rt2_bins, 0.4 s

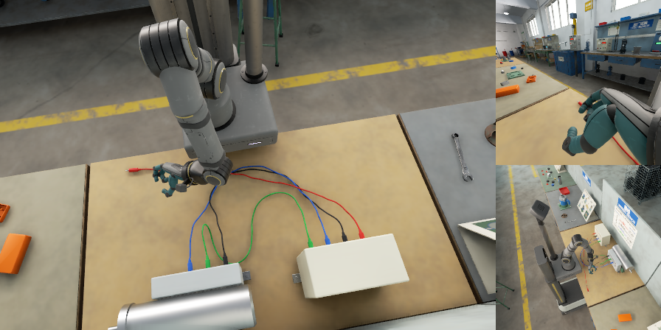R 275 -185 108, 31 -67 -67, -90 -44 2, 18, tips 14 18 91, 14 60 91, 5 36 62. Base. Camera 617 35 918, -41 5 -91, 19 98 -3

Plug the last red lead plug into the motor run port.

0 76 97 103 125 123 75 199 128 128 128 128 128 128 128 128 128 128 128 128
